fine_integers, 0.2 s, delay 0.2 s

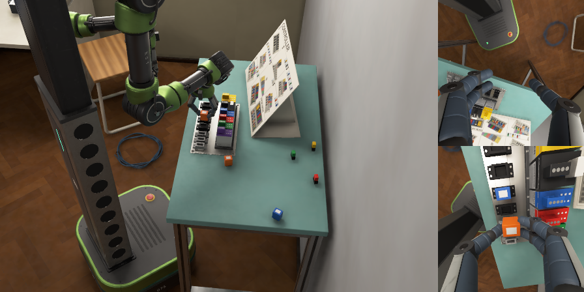R 335 -100 102, 3 -4 -100, 77 -64 5, 21, tips 0 -19 144, 12 20 146, -12 19 147. L 258 154 200, 2 -7 -100, 40 91 -5, 61, tips 0 39 146, 12 -39 147, -12 -39 147. Base. Camera -328 -1217 1303, 37 57 -73, 84 -54 1
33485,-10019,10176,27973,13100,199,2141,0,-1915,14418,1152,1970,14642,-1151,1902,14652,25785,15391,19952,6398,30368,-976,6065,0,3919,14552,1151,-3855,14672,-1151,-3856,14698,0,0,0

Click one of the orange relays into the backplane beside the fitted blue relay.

33689,-8707,7326,27611,14123,253,655,0,692,13215,1152,-324,13645,-1151,-502,13651,25795,15397,19946,6398,30365,-988,6080,0,3930,14548,1152,-3840,14673,-1152,-3866,14695,-2,-4,3
